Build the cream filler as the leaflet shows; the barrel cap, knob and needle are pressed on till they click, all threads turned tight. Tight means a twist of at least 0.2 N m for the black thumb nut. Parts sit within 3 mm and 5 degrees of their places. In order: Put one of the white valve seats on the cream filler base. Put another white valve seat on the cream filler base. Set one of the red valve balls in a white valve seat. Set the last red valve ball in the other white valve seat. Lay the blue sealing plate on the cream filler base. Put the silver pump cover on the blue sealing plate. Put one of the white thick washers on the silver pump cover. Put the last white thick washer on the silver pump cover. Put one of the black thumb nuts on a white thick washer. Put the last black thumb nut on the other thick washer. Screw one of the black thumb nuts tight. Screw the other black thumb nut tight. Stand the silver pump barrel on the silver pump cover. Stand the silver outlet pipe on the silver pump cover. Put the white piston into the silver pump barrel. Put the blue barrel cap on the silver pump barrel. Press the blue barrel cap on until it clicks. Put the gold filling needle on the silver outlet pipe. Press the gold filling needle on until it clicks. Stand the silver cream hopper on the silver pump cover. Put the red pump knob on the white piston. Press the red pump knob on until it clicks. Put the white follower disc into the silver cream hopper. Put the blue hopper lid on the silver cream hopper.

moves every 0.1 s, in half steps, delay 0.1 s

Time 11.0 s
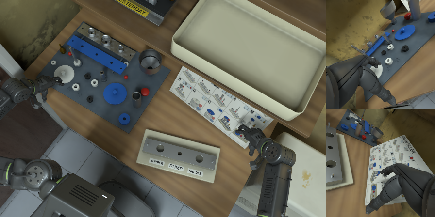C570 R592770319500600500460500592081t513489603i520589604m505590605r492533556l482532551e578730229 L401792374500600499441500419080t513509604i520412605m505411605r492466555l482467550e343751296

L526510516502488499500t500498501i500505501m500504500r500501500l500499500
L527510517502488499500t500499499i500501499m500503499r500500501l500500501
L527510517502488499500i501498498m500503499r500500501
L527512517500486500500t500500499i500501499m500504500
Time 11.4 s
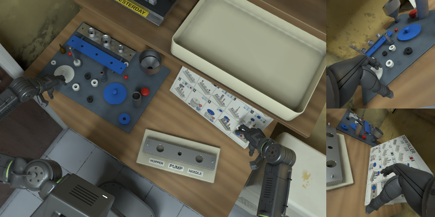C570 R591770319500600500460500592081t513489603i520589604m505590605r492533556l482532551e578730229 L405794377500600500447500415070t513501605i520420606m505418605r492466555l482467550e344749301

L525512518500486500500t500497500i500504500m500505500
L527510517501486502500t500496500i500505500m500505500
L527510517501488502500t500496500i500505500m500505500
L526510516500488500500t500497500i500504500m500505500
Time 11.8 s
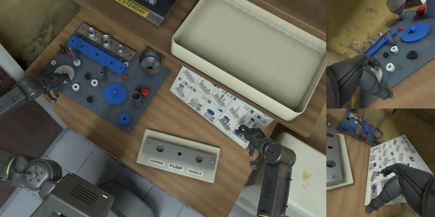C570 R591770319500600500460500592081t513489603i520589604m505590605r492533556l482532551e578730229 L410796380500600500454500411061t513498605i520424605m505424605r492466556l482467550e346748308

L527510517502488499500t500497500i500505500m500505500
L527510517502486499500t500497500i500505500m500505500
L527512517502486499500t500497500i500505500m500505500
L527512517500486500500t500497500i500504500
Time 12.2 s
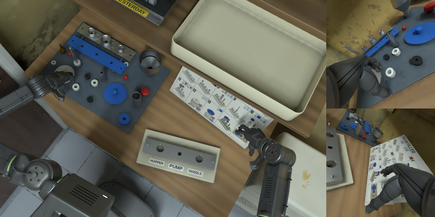C570 R591770319500600500460500592081t513489603i520589604m505590605r492533556l482532551e578730229 L414798384500600500461500408052t513495605i520430605m505430605r492466556l482467550e348748314

L527512517500488500500t500497500
L520508512501490502500t500496500
Lt500496500
Lt500491499i500505499m500505499r500500499l500500499
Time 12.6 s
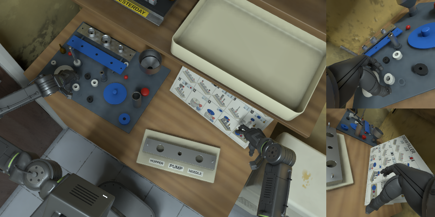C570 R592770319500600500460500592081t513489603i520589604m505590605r492533556l482532551e578730229 L418800387500600500467500406045t513491605i520433605m505433605r492466556l482467550e351747319

Lt501481497i499510499m500510498r500500497l500500498
L499498498t500501500i500499500m500499500r500500501l501500500
Lr500500501l500500501
Ll500500501
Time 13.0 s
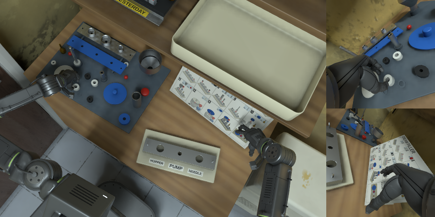C570 R591770319500600500460500592081t513489603i520589604m505590605r492533556l482532551e578730229 L419800387499600500468500405032t513482604i519437605m505437605r492467555l482467550e351747319

hold
Lt500501500
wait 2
L499512498499500498500
L499524498t500499500
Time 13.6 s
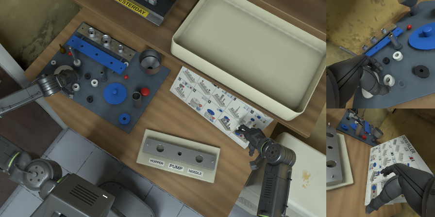C570 R591770319500600500460500592081t513489603i520589604m505590605r492533556l482532551e578730229 L419800387500600500468500405042t513489605i520433605m505433605r492466555l482467550e351747319

L501532497t500494500i500502500m500502500
L501530497t500497500
L501522497t500493500i500507500m500507500
Lt500490500i500512500m500512500
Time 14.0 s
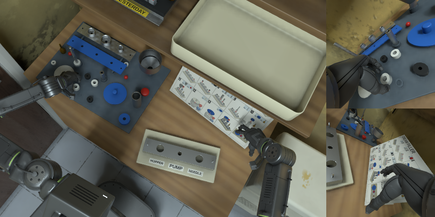C570 R591770319500600500460500592081t513489603i520589604m505590605r492533556l482532551e578730229 L419805387500600500468500405037t513485605i520435605m505435605r492466555l482467550e351747320

Lt500495499i500502500m500502500
Lt500499500i500501500m500501500
Lt500494499i500503499m500503499
L499500498t501488497i499507498m500507498r500500498l500500498
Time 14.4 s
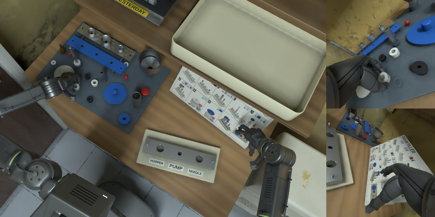C570 R591770319500600500460500592081t513489603i520589604m505590605r492533556l482532551e578730229 L419806387500600500468500405027t513480605i520441605m505440605r492466555l482467550e351747320

Lt501481495i499510498m500509497l501500498
Lr500500497
Lm500509497l501499498
L499494498r500500498
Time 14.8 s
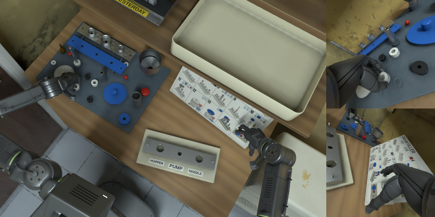C570 R591770319500600500460500592081t513489603i520589604m505590605r492533556l482532551e578730229 L419806387500600500468500405023t513478604i520443605m505442605r492466553l482467548e351746320

L505474497502502499500r500500498l500500498e498506496
L516452496502504499500
L549438490500508500500r500500498l500500498
L582436484500512500500
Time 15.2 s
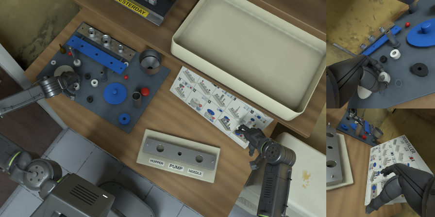C570 R591770319500600500460500592081t513489603i520589604m505590605r492533556l482532551e578730229 L420802387501600500467500406023t513478604i520443605m505442605r492467551l482467546e352747321

L608438477500514500500t502483495r500500498l500499498
L620440471500516500500
L622442465500516500500
L621444459500518500500r500499499l500499499
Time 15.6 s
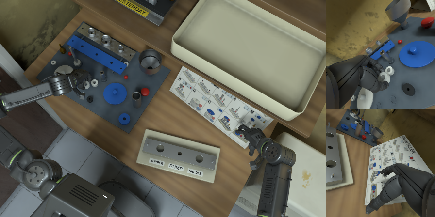C570 R592770319500600500460500592081t513489603i520589604m505590605r492533556l482532551e578730229 L438791383500600500459500409023t513478605i520443605m505442605r492467549l482466544e360744332

L618446454500518500500
L617448447499518498500e581466568
L617452443499518498500e584460564
L617456439499516498500r500499499e593458562
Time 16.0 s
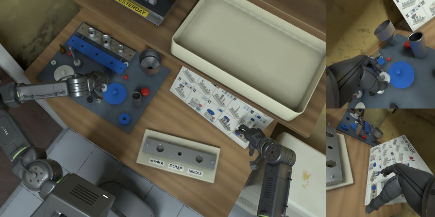C570 R592770319500600500460500592081t513489603i520589604m505590605r492533556l482532551e578730229 L458783376500600500450500413023t513478605i520443605m505442605r492466548l482465543e372739344

L616464432500516500500e601460558
L614472424500518500500e608452550
L611480419502518499500e609440540
L609488415501518497500e617434529
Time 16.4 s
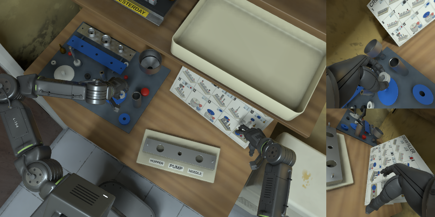C570 R592770319500600500460500592081t513489603i520589604m505590605r492533556l482532551e578729229 L477777365500600500442500419023t513478605i520443605m505442605r492465547l482465543e389731353

L606496415499516498500e623430519
L604504414499516498500e628442512
L604510414500516500500e631460508
L603516412500518500500e631476504
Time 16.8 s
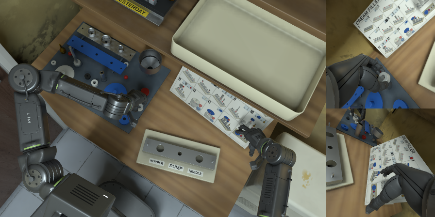C570 R592770319500600500460500592081t513489603i520589604m505590605r492533556l482532551e578730229 L495777351500600500434500424023t513478605i520443605m505442605r492465547l482465543e410720355

L603520412499518498500e631488496
L606520413499518498500e629494488
L606520413499518498500
L606520413499518498500
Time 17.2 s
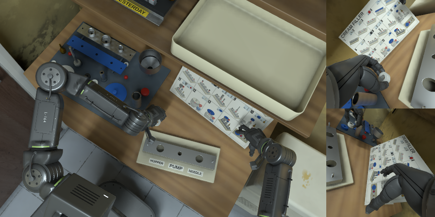C570 R592770319500600500460500592081t513489603i520589604m505590605r492533556l482532551e578729229 L511780338500600500428500431023t513478604i520443605m505442605r492465547l482465543e427718355

L605522416499518498500
L606520417499516498500e619518460
L607520419499516498500e614518451
L607518419501516497500e609520445
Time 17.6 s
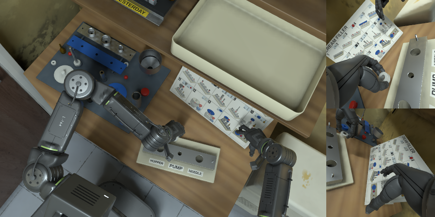C570 R592770319500600500460500592081t513489603i520589604m505590605r492533556l482532551e578729229 L531784323499600500421499439023t513478605i520443605m505442605r492465547l482465543e453721347

L607518419501518497500e603530441
L600520425501516497500e593534440
L573528446499512498500e566544458
L542536469e539552480
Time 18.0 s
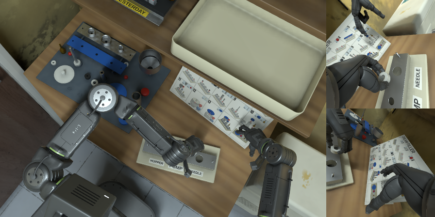C570 R592770319500600500460500592081t513489603i520589604m505590605r492533556l482532551e578730229 L549787309499600500415499447023t513478604i520443605m505442605r492465547l482465543e469726338

L517530489499504498500e515548499
Le505528502
hold
hold
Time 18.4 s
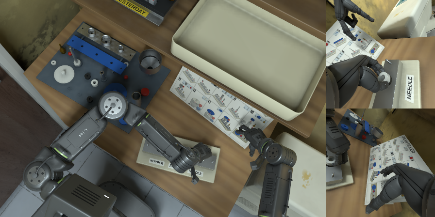C570 R592770319500600500460500592081t513489603i520589604m505590605r492533556l482532551e578729229 L553792307500600499414499449023t513478605i520443605m505442605r492465547l482465543e471731337

hold
hold
hold
hold
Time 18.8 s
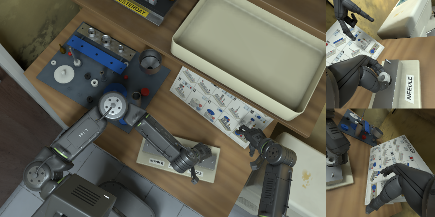C570 R592770319500600500460500592081t513489603i520589604m505590605r492533556l482532551e578730229 L553792307500600500414500449023t513478604i520443605m505442605r492465547l482465543e471731337

L495498503
hold
L495498503
Lt501483495m500508498r499499500
hold
